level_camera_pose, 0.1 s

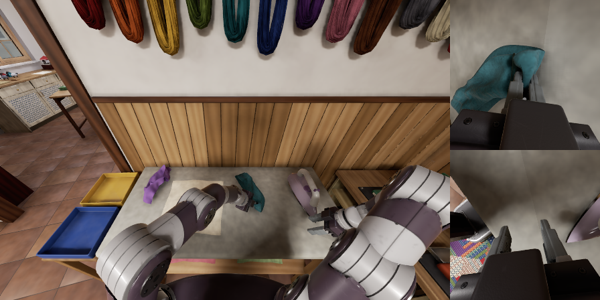R 378 665 297, -45 86 23, 47 1 88, 50. L 147 742 443, 52 81 27, -40 51 -76, 12. Base. Camera 1627, 0 63 77, 100 0 0
R595666324455586523547501588050 L537686361552581527460551424012 B500500500

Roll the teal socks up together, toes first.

L538686361552581527460551424009 B501504500
